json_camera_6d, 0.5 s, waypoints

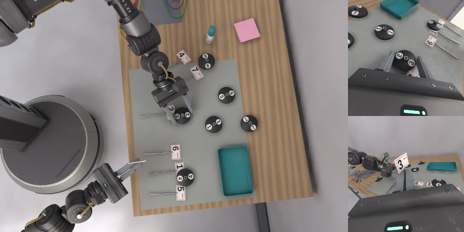R -109 141 887, 81 -58 9, 59 80 -12, 3. L 27 -6 1029, 43 78 46, -85 51 -8, 59. Camera 1037, 0 -15 -99
{"right": {"position": [-0.109, 0.141, 0.887], "rotation": [0.004, -0.154, -0.988, 0.592, 0.797, -0.122], "gripper": 0.003}, "left": {"position": [0.027, -0.006, 1.029], "rotation": [0.298, 0.355, -0.886, -0.855, 0.513, -0.082], "gripper": 0.059}}

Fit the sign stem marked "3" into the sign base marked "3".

{"right": {"position": [-0.110, 0.139, 0.887], "rotation": [0.003, -0.154, -0.988, 0.592, 0.797, -0.122], "gripper": 0.000}, "left": {"position": [-0.044, 0.025, 1.003], "rotation": [0.184, 0.411, -0.893, -0.948, 0.316, -0.050], "gripper": 0.049}}
